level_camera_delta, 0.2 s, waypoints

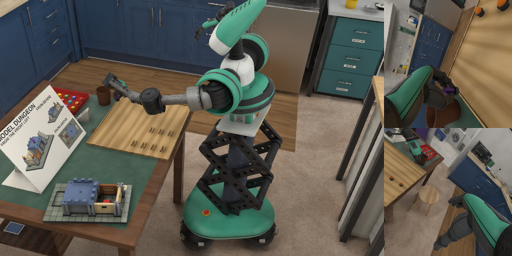R 122 940 1956, -1 100 0, -97 -1 24, 96, tips 15 -12 123, 21 106 124, 4 106 125, -13 107 122, -28 104 102. L -363 1187 1742, -33 91 25, -55 2 -83, 11, tips 15 -33 124, 24 -59 125, 6 -59 125, -10 -41 57, -22 -41 52. Base. Camera 1255, 2 62 78, 100 -4 0

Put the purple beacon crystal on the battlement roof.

R500499499500500500500t500500500i500500500 L497491459502484492489t501488497i499507498m500506497r500500500l500500500 B500500500
